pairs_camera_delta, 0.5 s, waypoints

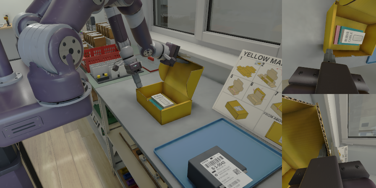R 213 -165 939, 86 13 49, 30 -91 -29, 16. L -10 -46 1032, 35 90 28, 37 14 -92, 0. Base. Camera 1323, -6 -88 -48

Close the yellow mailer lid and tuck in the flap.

R: position x=-43 y=-8 z=-29 rotation rx=-7.0 ry=-2.4 rz=+10.3 grip=+44 | L: position x=+0 y=+6 z=+3 rotation rx=+0.1 ry=-0.1 rz=+0.3 | base forward=+0 left=+0 turn_left=+0.0
